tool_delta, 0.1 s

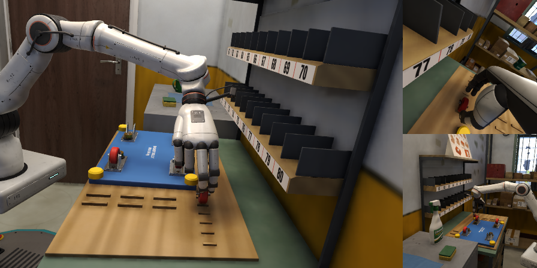R 50 343 673, 11 99 1, 10 0 -100, 56, tips 21 27 177, 33 105 178, 9 105 178, -14 57 94, -30 56 85. Base. Camera 423, 4 31 95, 99 -12 0

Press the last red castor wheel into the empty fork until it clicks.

R500500500500500500501t500500500i500500500m500500500r500500499l500500500 B500500500
